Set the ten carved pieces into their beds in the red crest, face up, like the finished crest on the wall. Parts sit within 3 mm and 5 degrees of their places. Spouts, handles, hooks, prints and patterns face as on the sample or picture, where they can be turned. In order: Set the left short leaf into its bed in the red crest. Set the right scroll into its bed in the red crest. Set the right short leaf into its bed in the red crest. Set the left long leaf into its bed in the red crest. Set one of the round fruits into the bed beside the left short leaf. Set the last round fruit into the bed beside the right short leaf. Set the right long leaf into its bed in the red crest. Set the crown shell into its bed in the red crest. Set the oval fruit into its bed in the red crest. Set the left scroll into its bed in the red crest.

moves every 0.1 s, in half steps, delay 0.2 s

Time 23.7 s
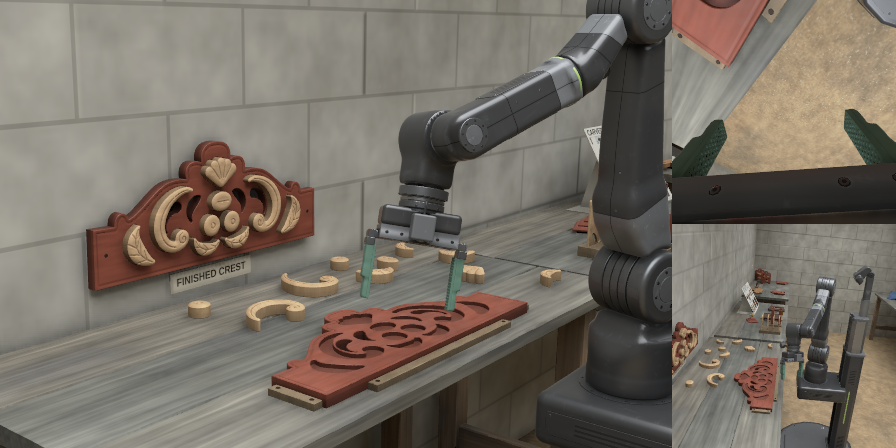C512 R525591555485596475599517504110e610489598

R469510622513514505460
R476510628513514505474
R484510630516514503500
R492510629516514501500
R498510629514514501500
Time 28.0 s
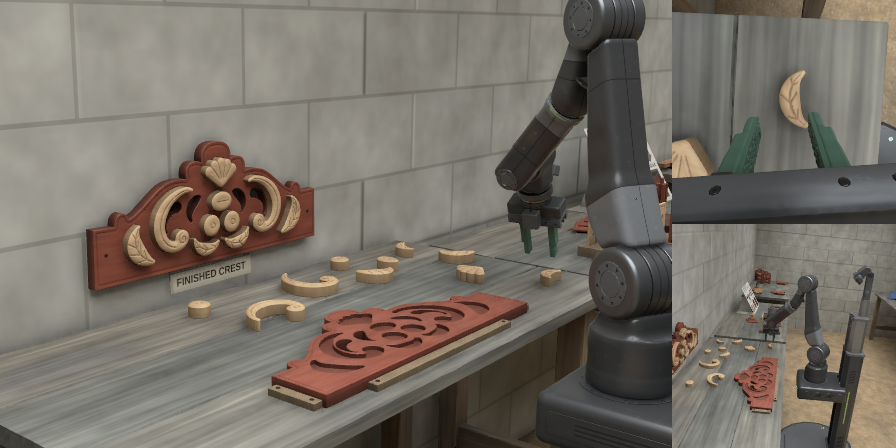C512 R609612716520592533585500448044e611493635

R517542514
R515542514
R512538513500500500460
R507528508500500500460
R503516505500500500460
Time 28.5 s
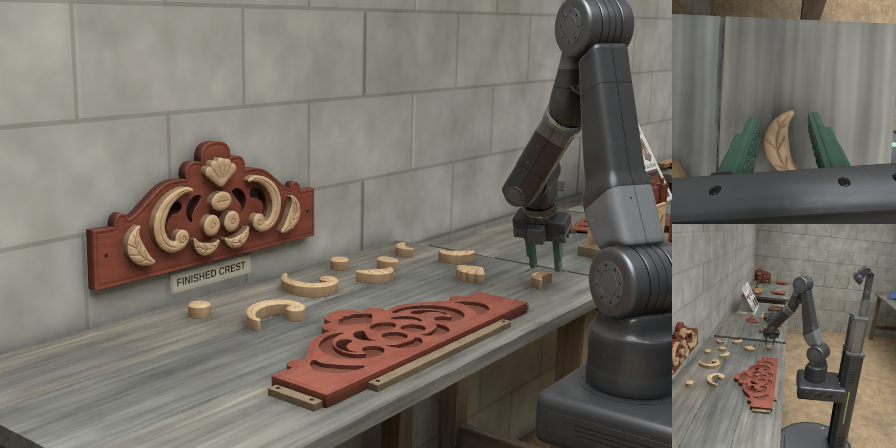C512 R613622720520592533585500448044e609496645

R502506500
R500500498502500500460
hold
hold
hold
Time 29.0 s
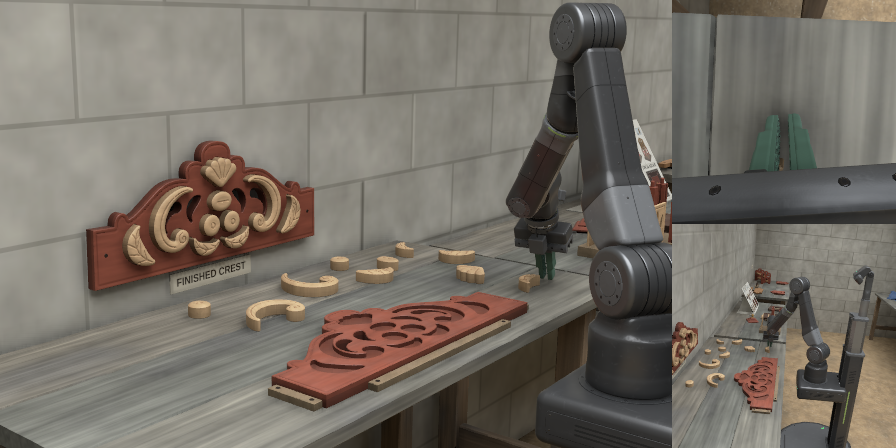C512 R614627721520592533585500447000e608498649

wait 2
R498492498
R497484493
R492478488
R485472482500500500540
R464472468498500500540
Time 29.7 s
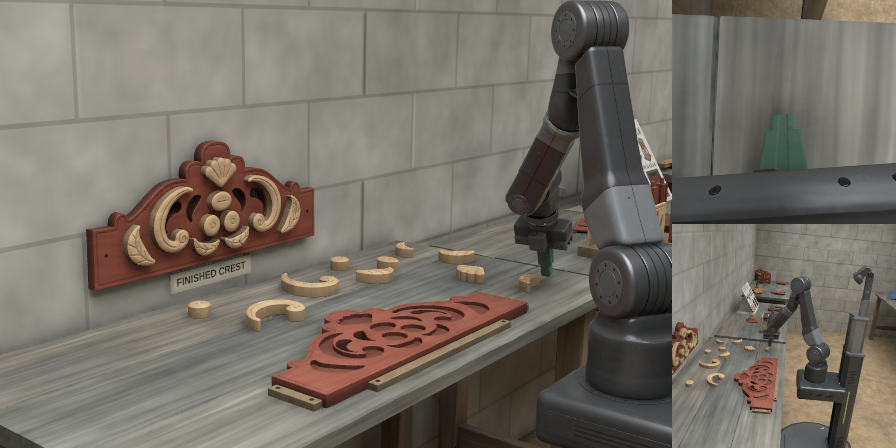C512 R614624720520592533585500447000e608497648

R445476453498500500540
R439484452500500500540
R448494458500500500534
R470502477
R491506494
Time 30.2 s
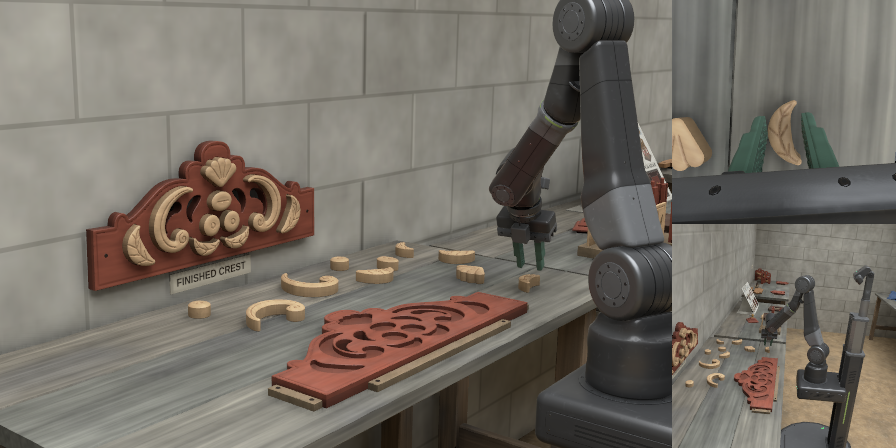C512 R602619710520592533585500447042e607494637

hold
hold
hold
R502508500
R503516503
R505524505500498500500
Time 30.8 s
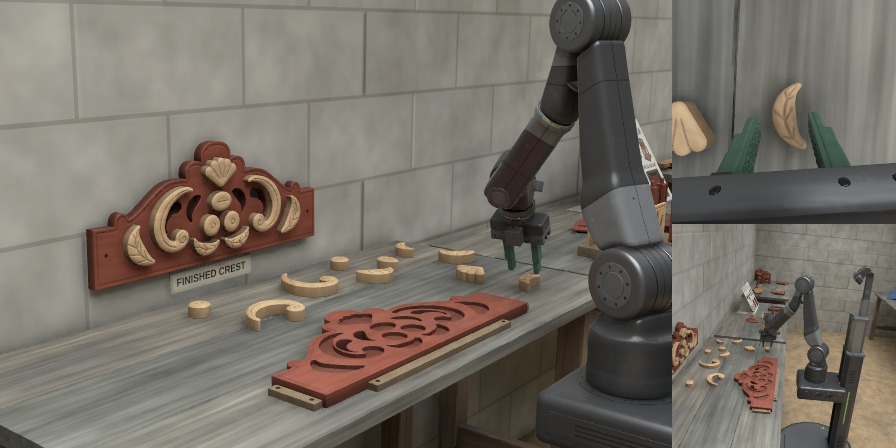C512 R599620709520592532585500447044e605494636

R505526507500496500460
R505522507500498500460
R503514505500500500460
R502506500500500500466
hold
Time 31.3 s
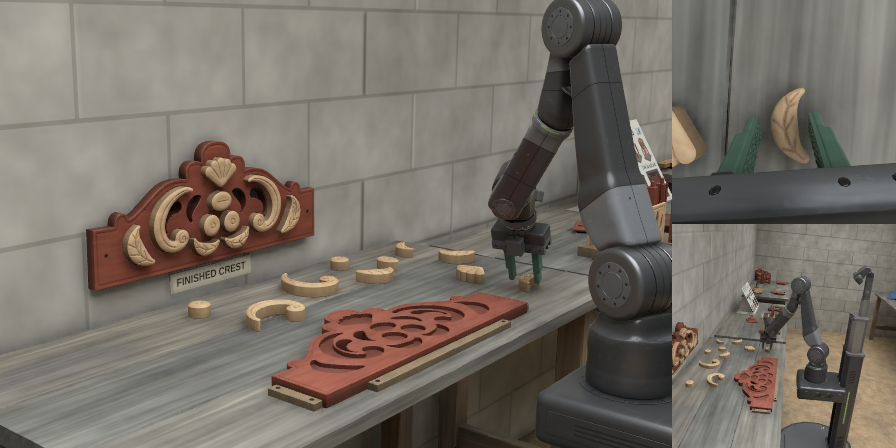C512 R600626711520592533586500449034e603496642

hold
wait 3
R500494498
R500482498
R499464496500498500500
R496450491500494500500
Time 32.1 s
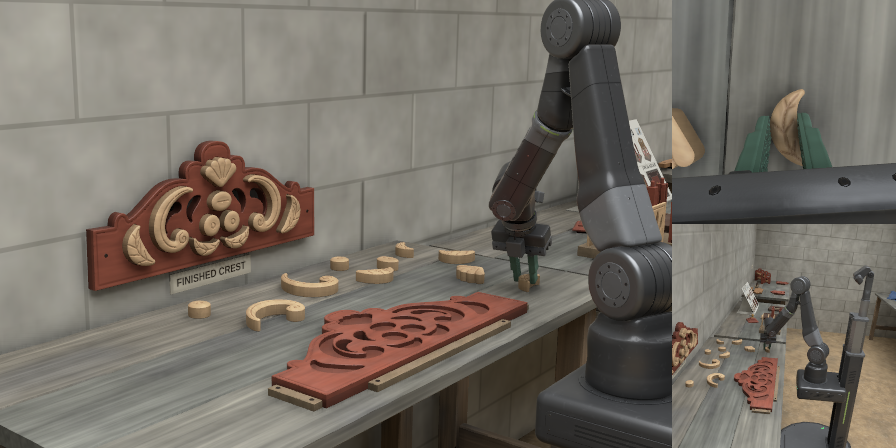C512 R601625711520592533586500449024e603496642

R483446474500480500500
R469448454500466500500
R459458434500452500500
R450472421500442502500
R445488416500436502500
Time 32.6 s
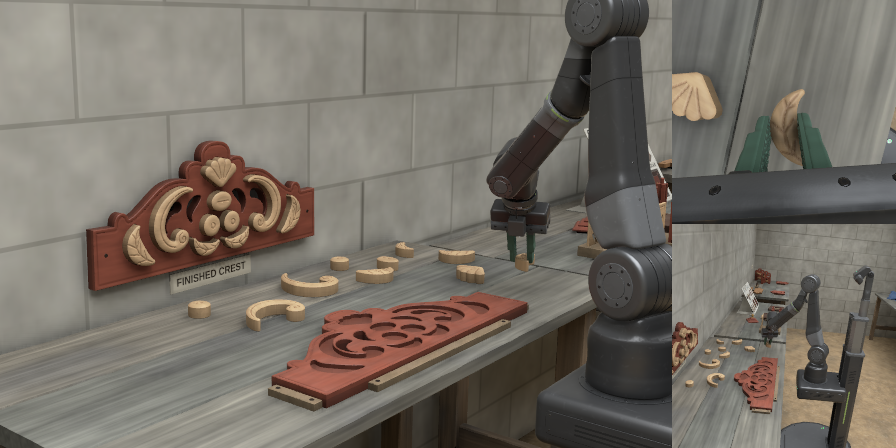C512 R596612703513592536594500466024e610491627

R443498414500434500500
R442500411498434500500
R442500411498432500500
R442502411498432502500
R442502411498432502500
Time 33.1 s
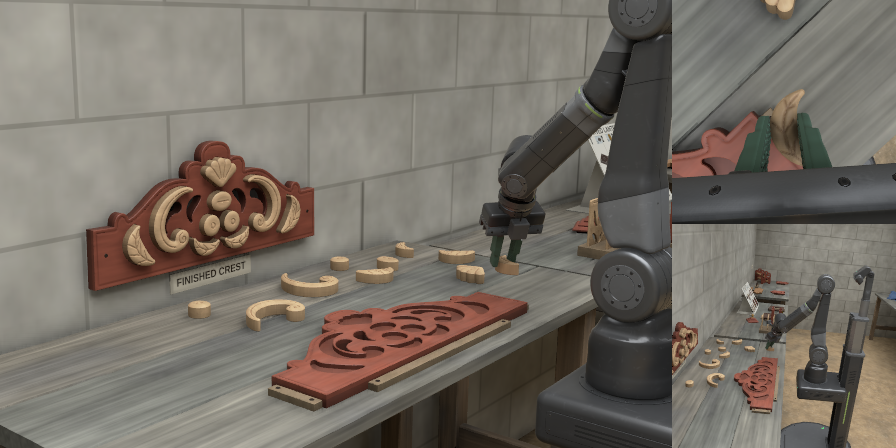C512 R581609680490592537596499527024e621488609

R440500411498432500500
R440500411498432500500
R440502411498432502500
R440502411498432502500
R440500411498432500500
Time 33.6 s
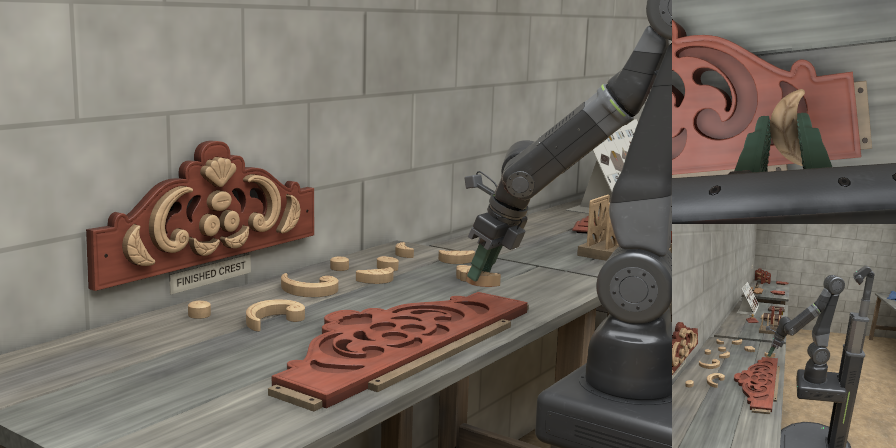C512 R565610655470592524561499580024e631488602

R440500411498432500500
R440500411500432500500
R440502411500432500500
R440504411498432500500
R441508413498434502500
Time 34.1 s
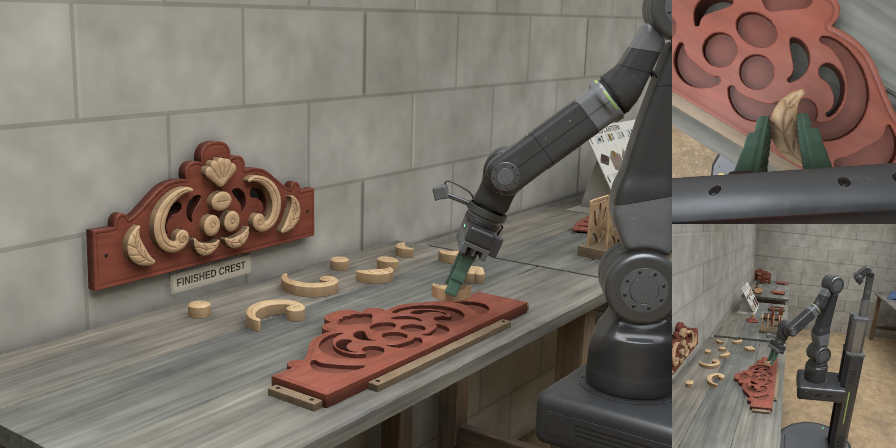C512 R549610631462593502500498600024e631488605

R444512418498438500500
R451514426498444500500
R460514442498456500500
R472514459498468500500
R484510478498482500500
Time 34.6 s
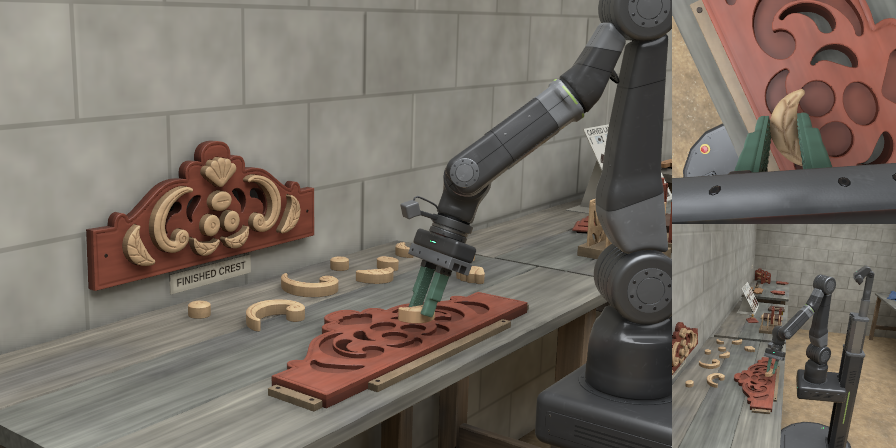C512 R535613609468593480446499584024e615488606

R495506493
hold
hold
hold
hold
hold
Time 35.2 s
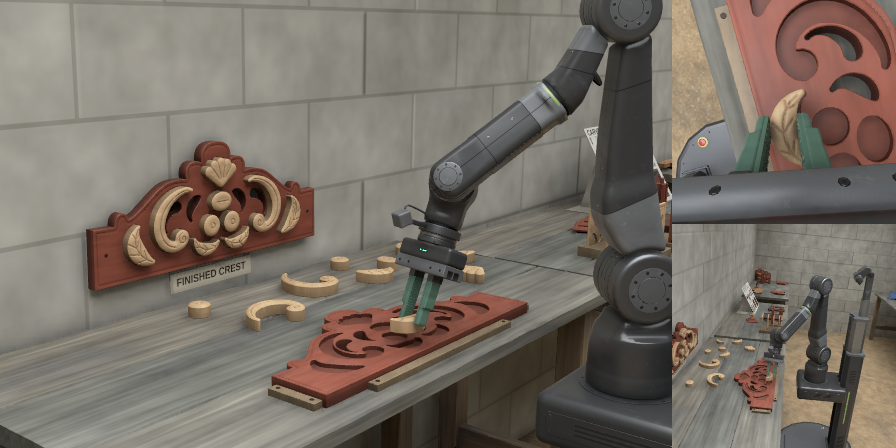C512 R532615605471593476437500578024e608489606

R502500502
hold
hold
R502500500
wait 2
R500506502
R498514502502500502500
R495522503
R495524503
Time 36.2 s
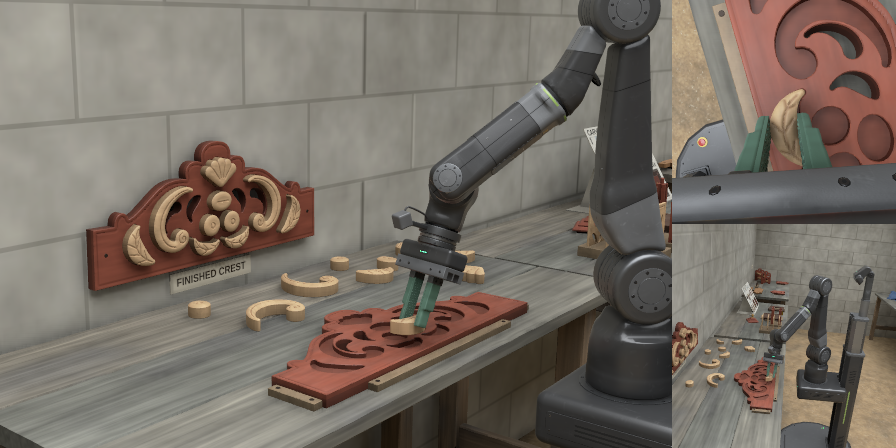C512 R532616605471593476437500578024e607489606

R496520501
R500514500
R502512500
R502510502
R500508500
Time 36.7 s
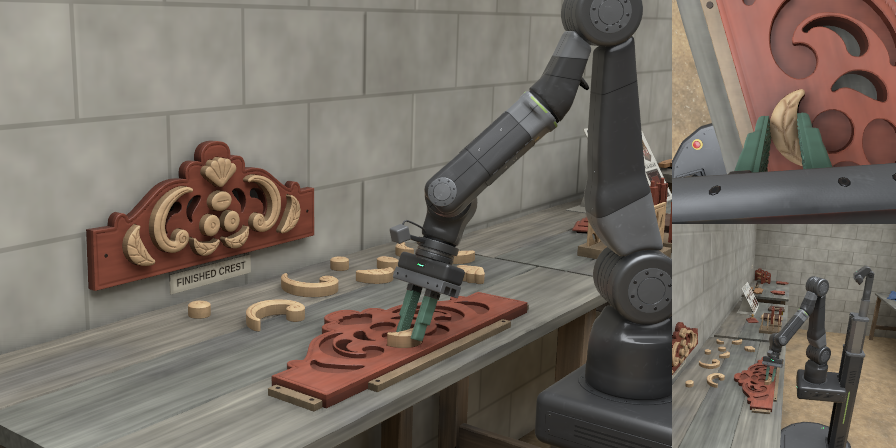C512 R531621605470592477437499578024e601490606

R500506500
hold
hold
R502502500500500500512
hold
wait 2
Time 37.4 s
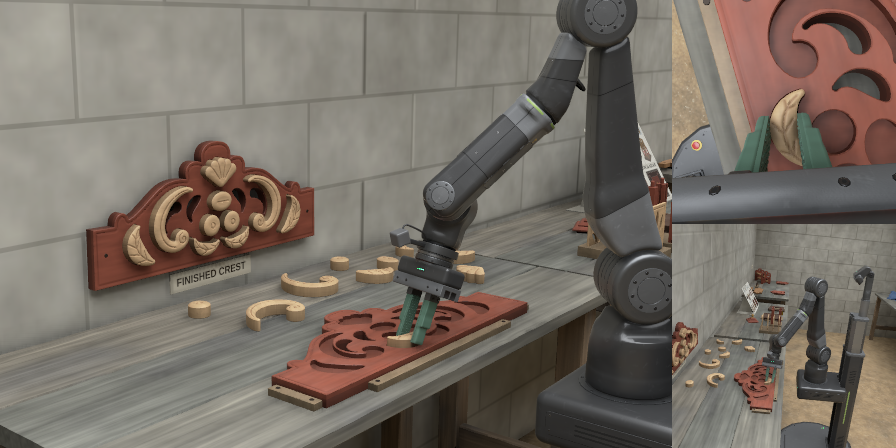C512 R531623605470592476437499578024e599491606

hold
R500500500
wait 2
R503492503
R507482506
R510468510
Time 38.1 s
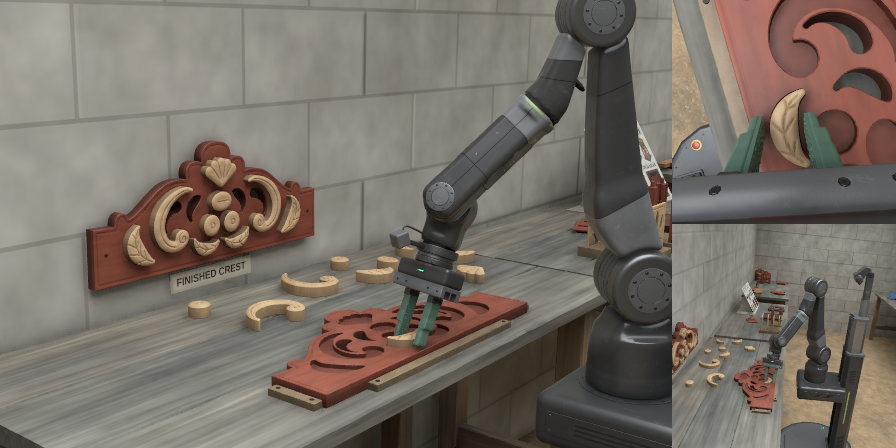C512 R531623605470592477437499578036e599491606

R509460516500502500509
R495456532500506500500
R477460548498512500500
R454472568498516502500
R435482580500520502500
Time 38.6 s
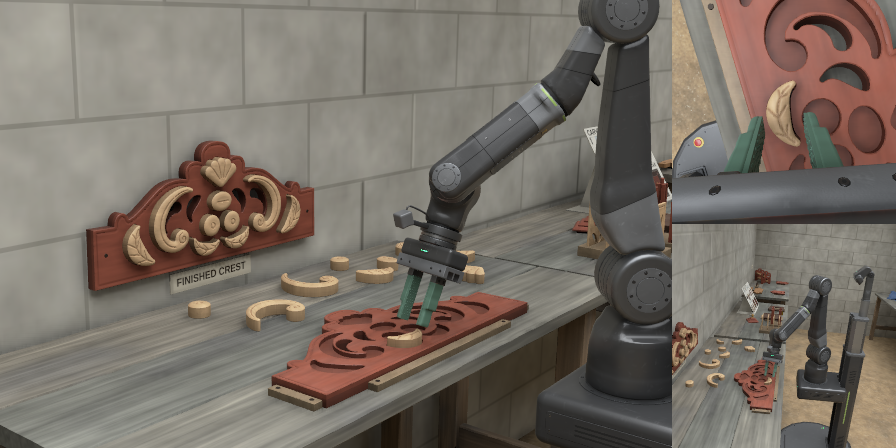C512 R532614610469592477439499579036e608489607

R422494585500524502500
R415500588500526502500
R415504588500526502500
R415506588500526502500
R411512587500526502500
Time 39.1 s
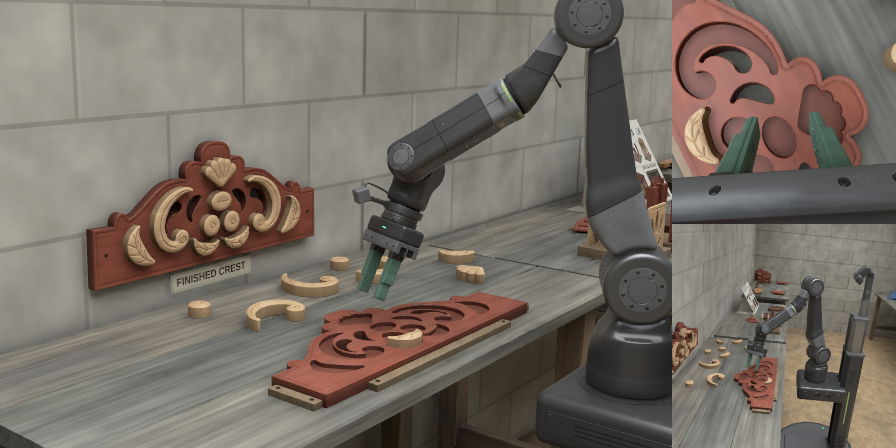C512 R513610631464592482455500590045e595492612

R409518586499526504500
R413522579501524504500
R419524570502520502500
R435524555500516502500
R453520539500512502500
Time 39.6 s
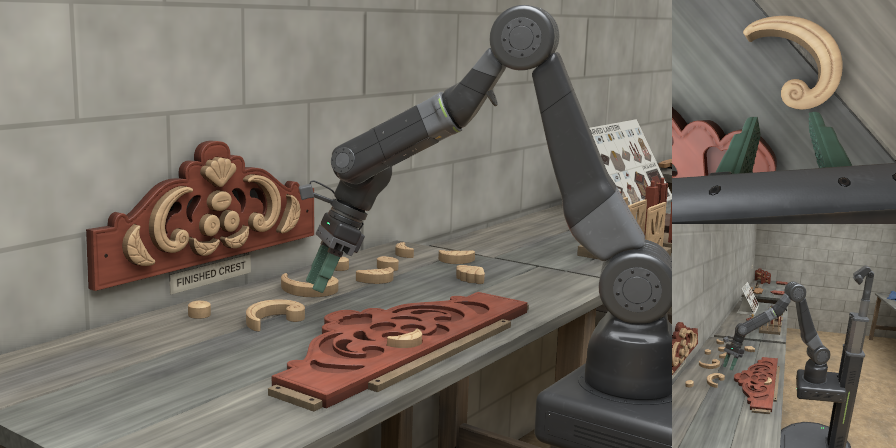C512 R489614655459591491478500598045e574501623

R473512519502506502500
R489508504
hold
R500500498
hold
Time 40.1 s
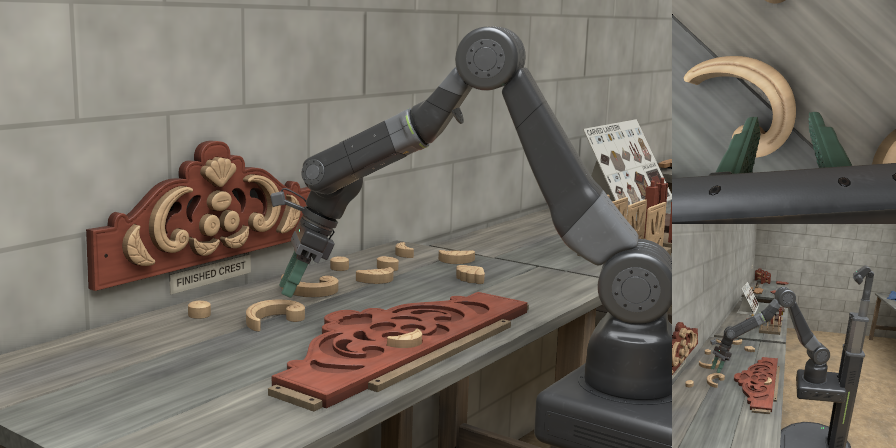C512 R477619664458591494487500599045e564509628

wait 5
R500504498500502500500
R496514499
R490522498500502500500
R488524499500502500460
R490520498500502500460
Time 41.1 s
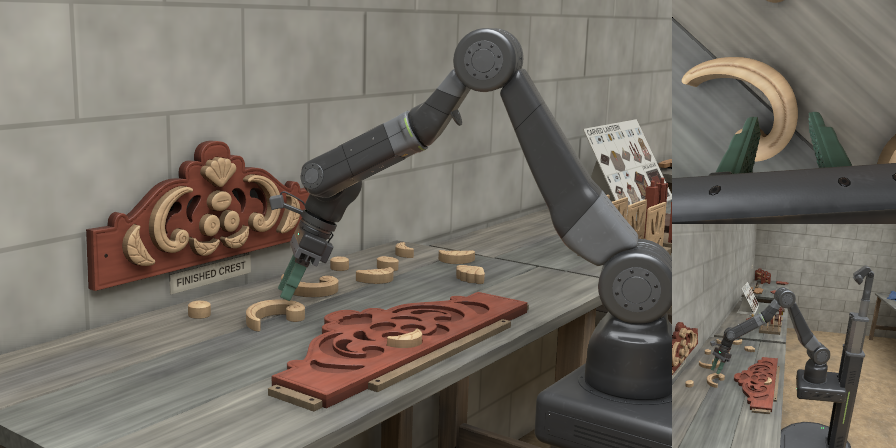C512 R476621663458591495488500599045e563510628

R494514499500502502460
hold
R502502500500500500474
hold
hold
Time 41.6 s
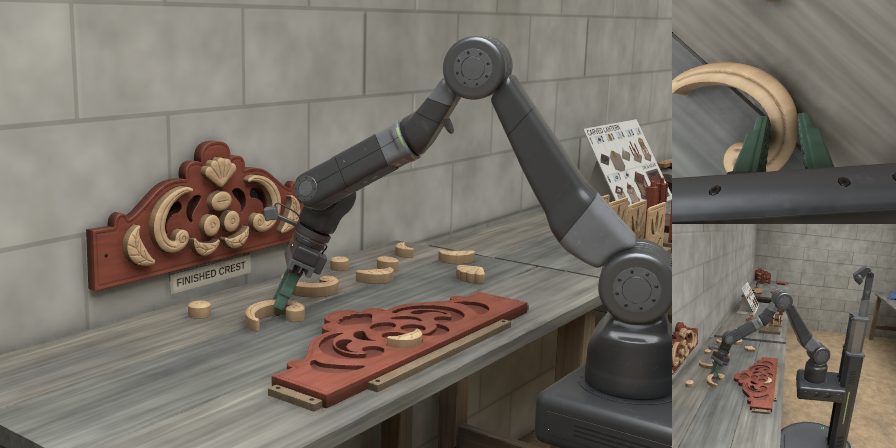C512 R473626663457590495489500599026e559512628

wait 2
R502492500
R502480500
R504462499
R511448498500504500500
R523442499500514500500
R539446500500524500500
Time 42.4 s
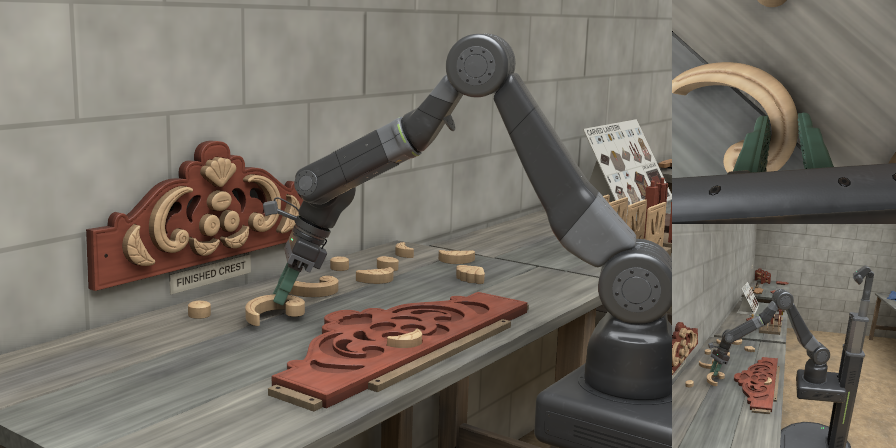C512 R474622663458591495489500599026e561511628

R558458498500534500500
R570472497500540500500
R581486493500544500500
R590496489500546500500
R599498487500546500500
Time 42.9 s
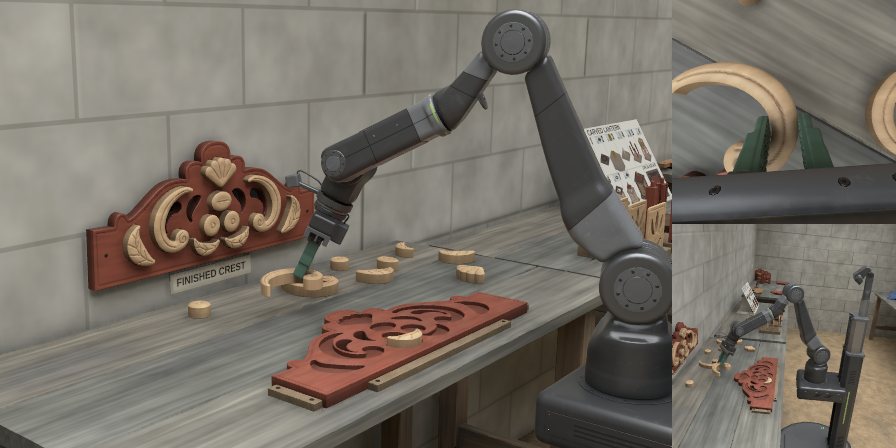C512 R486610663458591506515500599026e575501622

R603498486500546500500
R609500481500548500500
R615500478500548500500
R622502476500548500500
R624508474500546500500
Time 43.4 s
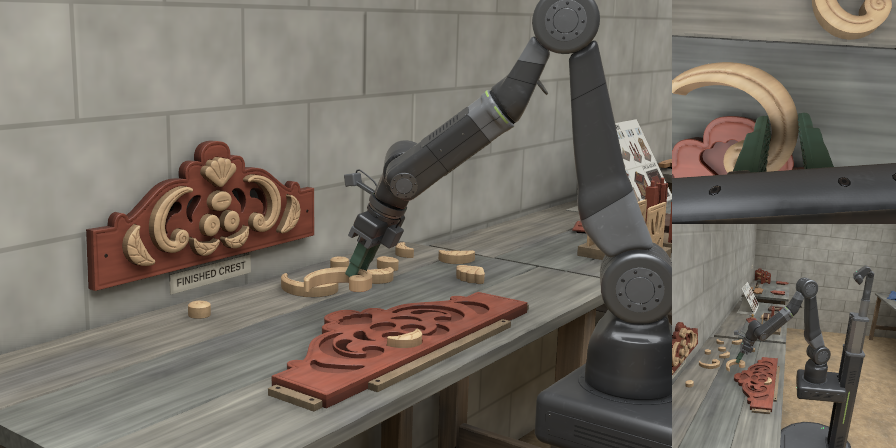C512 R513609659465590524556500583026e593493614

R623512474500544500500
R614514476500540500500
R591514479498532500500
R565514484498522500500
R537510492500512500500
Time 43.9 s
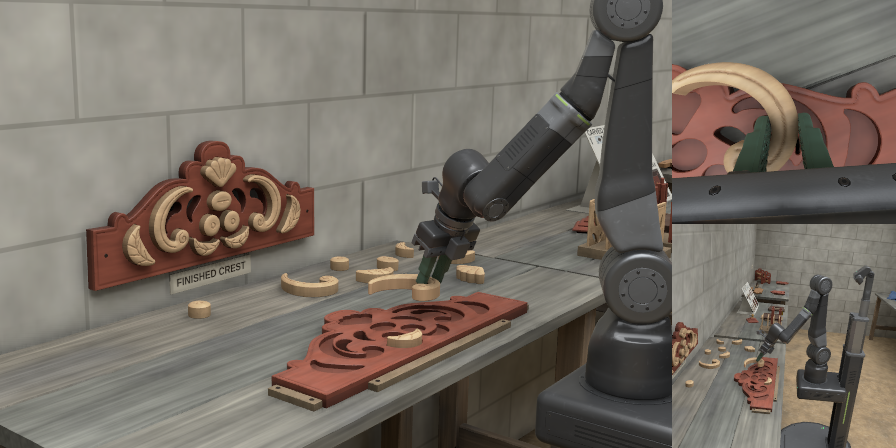C512 R546612653477590537585500553026e613489608

R513506499
hold
hold
hold
hold
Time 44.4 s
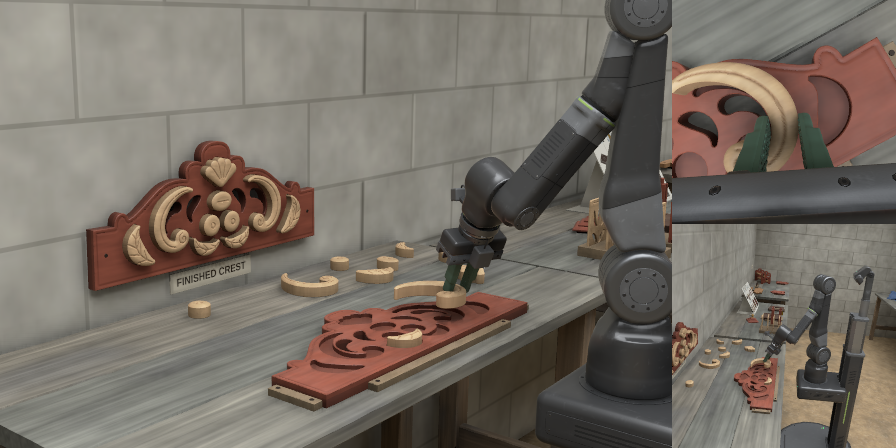C512 R556614651481590539590500544026e617488607

hold
hold
R498500500
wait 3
R500506502
R500514502500502502500
R500522502
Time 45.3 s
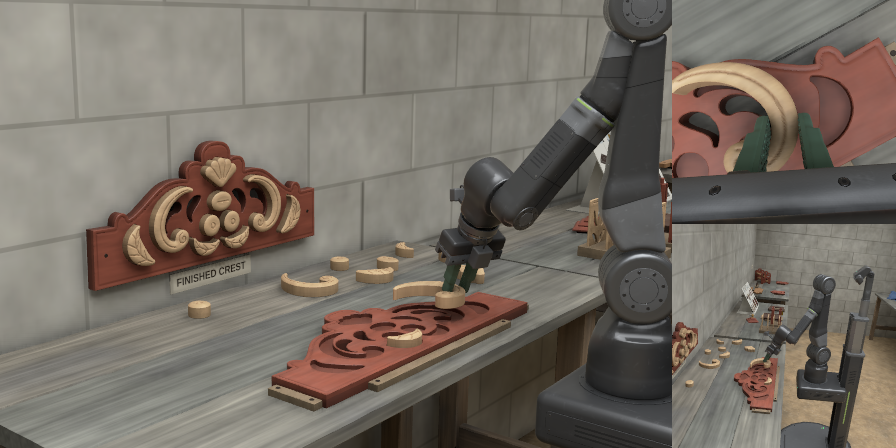C512 R555614651481590539590500544026e616488607

R502524500
R500520500
R500516500
R500512500
R502510500
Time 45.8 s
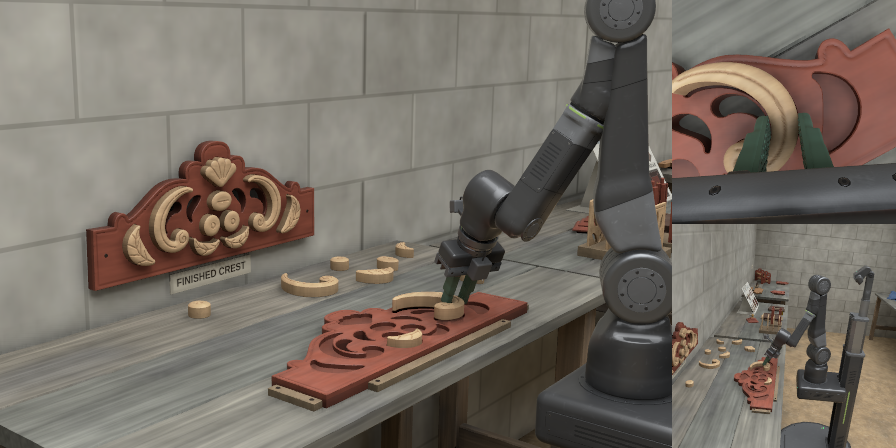C512 R555620651481590539590501543026e609489609

R500508500
R500506500
hold
hold
R502502500498500500512
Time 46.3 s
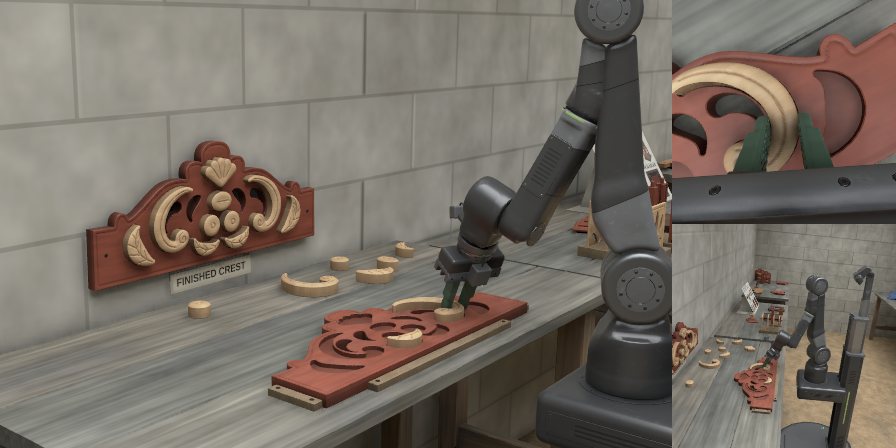C512 R555622651481590539590500543026e605490611

hold
hold
hold
hold
hold
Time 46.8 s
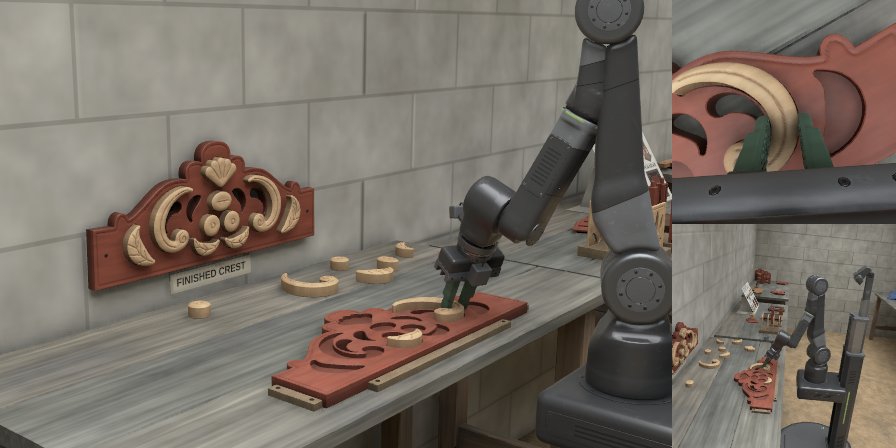C512 R555622651481590538590501543035e605490611

R500500500
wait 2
R501492496
R503482495
R506470491502500500500
R508460492502502500506
